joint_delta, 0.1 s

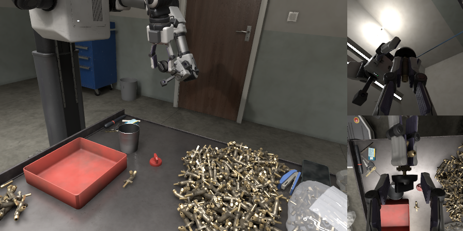R joints 133 -9 94 29 -41 74, 589 -142 287, 1 22 -98, 100 0 1, 52. L joints 94 -16 68 -70 100 69, 590 -101 273, -2 -96 28, 71 -21 -67, 10. Torso joints 680. Camera 954 -837 459, -37 83 -42, 90 43 7

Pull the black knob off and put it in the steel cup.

R492543506560488421500 L506500508500496254490
